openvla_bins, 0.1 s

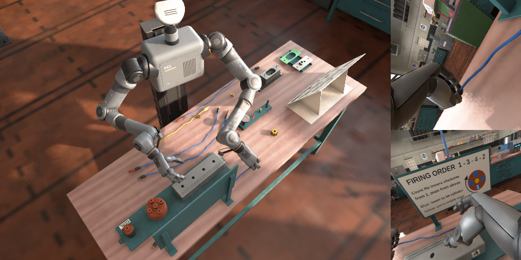R -66 187 1352, 82 29 49, 8 80 -59, 69, tips 17 3 124, 27 88 125, 6 89 125, -13 40 67. L 304 182 1513, 48 35 80, -55 -59 59, 9, tips 14 -32 123, 25 -58 125, 6 -55 125, -13 -40 59. Base. Camera 2282, -3 -55 -83

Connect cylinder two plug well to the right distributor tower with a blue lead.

138 129 130 123 116 132 132 128 131 128 128 125 128 128 125 128 128 128 128 135 117 122 129 127 128 0 128 128 128 128 128 128 128 128 128 128 128 128 128 128 128
